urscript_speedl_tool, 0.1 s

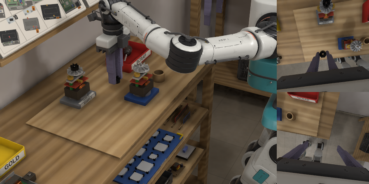R 283 750 1736, 0 100 0, 46 0 89, 128. L -95 774 1304, -1 100 -1, 49 1 87, 29. Base. Camera 955, -1 54 84, 100 3 0

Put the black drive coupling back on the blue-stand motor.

speedl(in_tool([0.000, 0.000, 0.000, 0.00, 0.00, 0.00]), a=5) # right
rq_move(0) # right
speedl(in_tool([0.004, 0.227, -0.040, 0.00, 0.00, 0.00]), a=5) # left
rq_move(218) # left
set_base([0.000, 0.000, 0.00])
